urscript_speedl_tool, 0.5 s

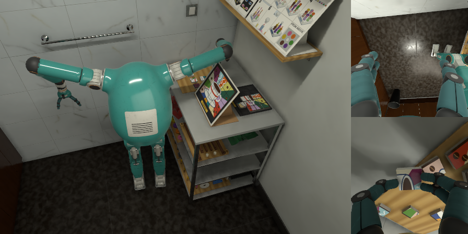R 338 1197 1671, 1 100 3, -42 3 -91, 41, tips 0 -29 130, 12 28 131, -12 28 131. L -763 1298 1356, 0 100 0, 99 0 15, 126, tips 0 75 145, 12 -74 147, -12 -74 147. Base. Camera 2109, 1 72 69, 100 -1 0

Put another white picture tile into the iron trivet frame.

speedl(in_tool([0.203, 0.098, -0.002, 0.02, -0.05, -1.64]), a=5) # right
rq_move(203) # right
set_thumb([0.000, 0.000, 0.000]) # right
set_index([0.000, 0.000, 0.000]) # right
set_middle([0.000, 0.000, 0.000]) # right
speedl(in_tool([0.000, 0.000, 0.000, 0.00, 0.00, 0.00]), a=5) # left
rq_move(0) # left
set_thumb([0.000, 0.000, 0.000]) # left
set_index([0.000, 0.000, 0.000]) # left
set_middle([0.000, 0.000, 0.000]) # left
set_base([0.000, 0.000, 0.000])
